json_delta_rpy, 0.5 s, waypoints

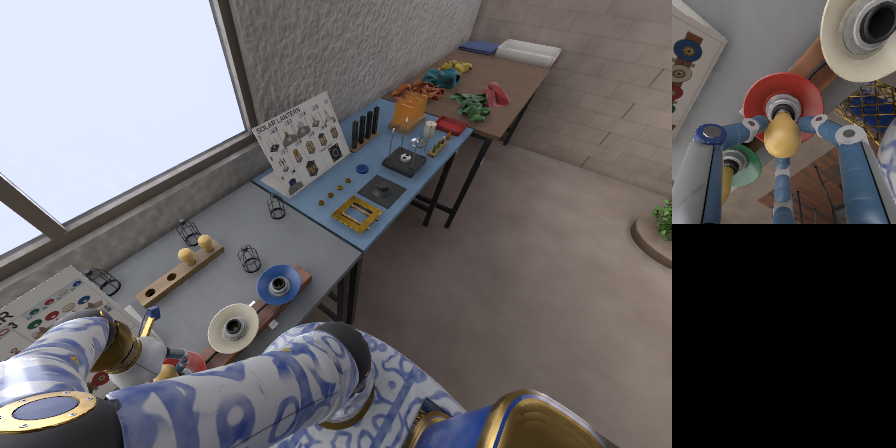R 357 215 954, 1 0 -100, -98 -22 -1, 39, tips 0 -29 146, 23 13 146, -25 12 146. Base. Camera -12 90 1602, 40 -51 -76, -78 -62 0

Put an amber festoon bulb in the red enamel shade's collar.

{"arm": {"position": {"x": 0.1, "y": 0.0, "z": -1.5}, "rotation": {"roll": -0.6, "pitch": 0.1, "yaw": 46.3}, "grip": 0.31, "thumb": {"thumb_x": 0.0, "thumb_y": -2.1, "thumb_z": 0.0}, "index": {"index_x": 2.0, "index_y": 1.0, "index_z": 0.0}, "middle": {"middle_x": -1.0, "middle_y": 1.0, "middle_z": 0.0}}, "base": {"forward": 0.0, "left": -0.1, "turn_left": 0.0}}
